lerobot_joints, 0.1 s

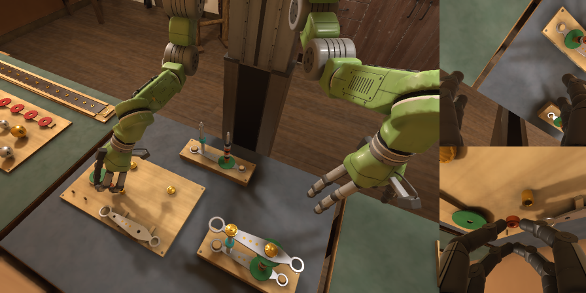R joints -11 7 4 91 129 90 108, 590 -199 920, 49 -31 -82, 54 84 0, 15, tips 18 -15 146, 18 16 146, -18 6 146, -18 -6 146. L joints 30 -21 84 55 108 162 -156, 422 394 1081, 0 0 -100, 59 -81 0, 126, tips 18 74 147, 18 -74 147, -18 -74 147, -18 74 147. Torso joints 840. Base. Camera 768 258 1540, -57 -28 -77, -45 89 1
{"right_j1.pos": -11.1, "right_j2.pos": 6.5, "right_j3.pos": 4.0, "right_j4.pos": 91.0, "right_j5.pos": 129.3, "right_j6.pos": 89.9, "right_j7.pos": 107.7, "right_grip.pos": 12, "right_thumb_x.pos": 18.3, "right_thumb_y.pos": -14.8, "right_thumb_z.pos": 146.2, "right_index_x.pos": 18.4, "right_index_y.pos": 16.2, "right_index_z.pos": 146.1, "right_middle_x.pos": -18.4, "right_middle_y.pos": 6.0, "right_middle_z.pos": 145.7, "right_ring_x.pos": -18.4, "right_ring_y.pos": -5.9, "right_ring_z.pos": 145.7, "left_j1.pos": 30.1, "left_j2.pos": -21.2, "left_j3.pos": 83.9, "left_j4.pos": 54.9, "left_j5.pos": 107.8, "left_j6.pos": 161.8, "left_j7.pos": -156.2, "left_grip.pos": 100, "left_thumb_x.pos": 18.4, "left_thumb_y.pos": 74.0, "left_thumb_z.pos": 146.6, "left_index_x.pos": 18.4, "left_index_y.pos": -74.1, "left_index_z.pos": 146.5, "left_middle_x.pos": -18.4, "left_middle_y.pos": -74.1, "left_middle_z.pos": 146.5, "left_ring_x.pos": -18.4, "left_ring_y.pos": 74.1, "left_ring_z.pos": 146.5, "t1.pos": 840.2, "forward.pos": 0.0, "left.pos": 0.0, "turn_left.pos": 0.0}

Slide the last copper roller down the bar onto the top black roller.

{"right_j1.pos": -14.1, "right_j2.pos": 2.2, "right_j3.pos": 8.0, "right_j4.pos": 98.4, "right_j5.pos": 126.3, "right_j6.pos": 98.5, "right_j7.pos": 101.1, "right_grip.pos": 0, "right_thumb_x.pos": 18.3, "right_thumb_y.pos": -11.6, "right_thumb_z.pos": 145.1, "right_index_x.pos": 18.4, "right_index_y.pos": 12.1, "right_index_z.pos": 144.9, "right_middle_x.pos": -18.4, "right_middle_y.pos": 2.9, "right_middle_z.pos": 144.6, "right_ring_x.pos": -18.4, "right_ring_y.pos": -2.9, "right_ring_z.pos": 144.7, "left_j1.pos": 30.1, "left_j2.pos": -21.3, "left_j3.pos": 83.9, "left_j4.pos": 55.0, "left_j5.pos": 107.8, "left_j6.pos": 161.8, "left_j7.pos": -156.2, "left_grip.pos": 100, "left_thumb_x.pos": 18.4, "left_thumb_y.pos": 74.0, "left_thumb_z.pos": 146.6, "left_index_x.pos": 18.4, "left_index_y.pos": -74.1, "left_index_z.pos": 146.5, "left_middle_x.pos": -18.4, "left_middle_y.pos": -74.1, "left_middle_z.pos": 146.5, "left_ring_x.pos": -18.4, "left_ring_y.pos": 74.1, "left_ring_z.pos": 146.5, "t1.pos": 840.2, "forward.pos": 0.0, "left.pos": 0.0, "turn_left.pos": 0.0}
